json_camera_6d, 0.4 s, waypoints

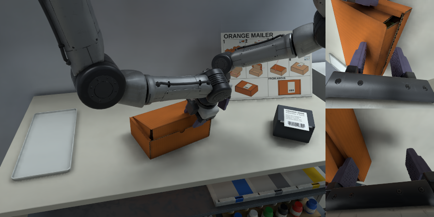R 187 -6 948, -16 88 45, 85 -11 51, 94. L 106 26 840, -23 52 83, 44 81 -39, 49. Base. Camera 587, -1 -84 -54
{"right": {"position": [0.187, -0.006, 0.948], "rotation": [-0.500, -0.469, 0.728, 0.851, -0.107, 0.515], "gripper": 0.094}, "left": {"position": [0.106, 0.026, 0.840], "rotation": [0.871, -0.271, 0.411, 0.435, 0.812, -0.388], "gripper": 0.049}, "base": [0.000, 0.000, 0.000]}

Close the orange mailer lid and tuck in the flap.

{"right": {"position": [0.216, -0.039, 0.914], "rotation": [-0.297, -0.586, 0.754, 0.929, 0.006, 0.370], "gripper": 0.054}, "left": {"position": [0.109, 0.054, 0.848], "rotation": [0.871, -0.271, 0.410, 0.464, 0.729, -0.504], "gripper": 0.068}, "base": [0.000, 0.000, 0.000]}
